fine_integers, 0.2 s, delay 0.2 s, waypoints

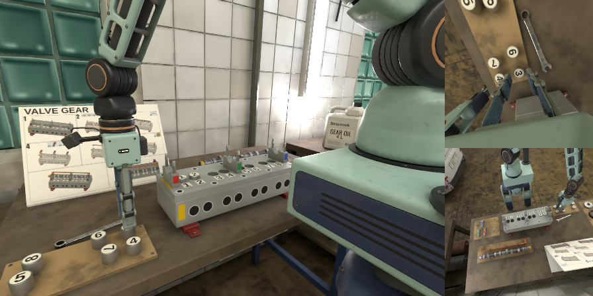R 387 333 889, 0 0 -100, 100 0 0, 40. Base. Camera -89 393 1159, 81 -52 -27, -53 -85 2
38685,33268,88916,-22266,-22161,-20,4005,0,0,0

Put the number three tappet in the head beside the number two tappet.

38668,33254,87636,-22259,-22175,-4,4004,-27,26,-1
